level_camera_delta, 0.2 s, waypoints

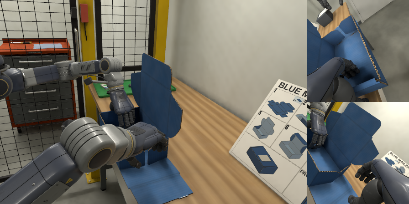R -3 354 467, 22 91 35, 50 -42 76, 45, tips 15 17 124, 21 77 125, 4 77 125, -12 77 122, -27 79 110. L -116 448 767, -7 99 11, -56 -13 82, 64, tips 15 -7 124, 21 -86 125, 4 -86 125, -12 -87 122, -28 -89 109. Base. Camera 1321, 2 40 91, 100 -6 0

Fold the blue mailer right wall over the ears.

R493498500500495499501t500500500i500500500m500500500r500500500l500500500 L499516499500500500530t501520498i500490500m500489500r500490500l500493497 B500500500
